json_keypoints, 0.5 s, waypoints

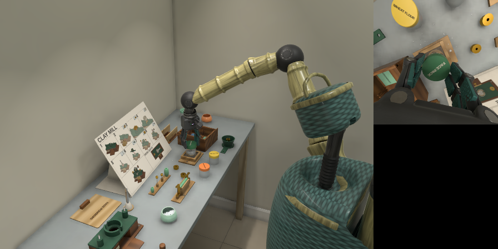R 771 -225 94, 1 -1 -100, 48 88 0, 57. Camera -163 896 956, 58 -67 -46, -77 -64 -2
{"arm": {"points": [770.4, -224.1, 213.6, 752.8, -258.7, 93.7, 789.6, -190.9, 93.5]}}

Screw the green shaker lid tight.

{"arm": {"points": [770.5, -224.0, 213.1, 742.5, -231.9, 92.8, 800.7, -217.0, 93.3]}}
